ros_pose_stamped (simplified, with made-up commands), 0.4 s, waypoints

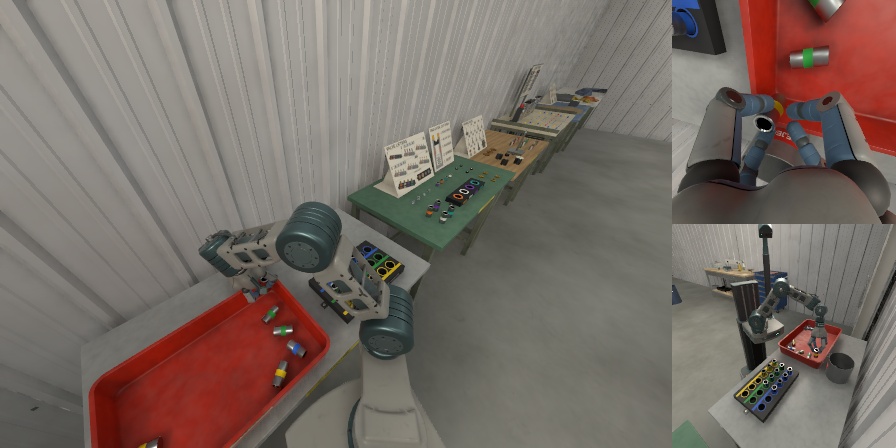R 544 186 926, 24 -19 -95, 35 93 -9, 30, tips 0 -30 157, 18 0 152, 0 19 153, -31 0 157. Base. Camera 19 129 1562, 72 -31 -63, -39 -92 0
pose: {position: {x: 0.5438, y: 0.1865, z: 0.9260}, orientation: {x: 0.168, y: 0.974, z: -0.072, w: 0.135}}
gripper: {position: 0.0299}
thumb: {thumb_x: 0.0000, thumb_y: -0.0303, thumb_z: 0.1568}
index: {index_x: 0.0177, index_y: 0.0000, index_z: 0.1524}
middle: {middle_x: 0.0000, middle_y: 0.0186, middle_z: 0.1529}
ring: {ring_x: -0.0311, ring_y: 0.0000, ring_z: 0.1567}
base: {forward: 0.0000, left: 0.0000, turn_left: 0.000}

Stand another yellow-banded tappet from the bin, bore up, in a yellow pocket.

pose: {position: {x: 0.5377, y: 0.1595, z: 0.9578}, orientation: {x: 0.136, y: 0.979, z: -0.070, w: 0.135}}
gripper: {position: 0.0155}
thumb: {thumb_x: 0.0000, thumb_y: -0.0222, thumb_z: 0.1544}
index: {index_x: 0.0180, index_y: 0.0000, index_z: 0.1526}
middle: {middle_x: 0.0000, middle_y: 0.0185, middle_z: 0.1529}
ring: {ring_x: -0.0189, ring_y: 0.0000, ring_z: 0.1524}
base: {forward: 0.0002, left: 0.0000, turn_left: 0.000}
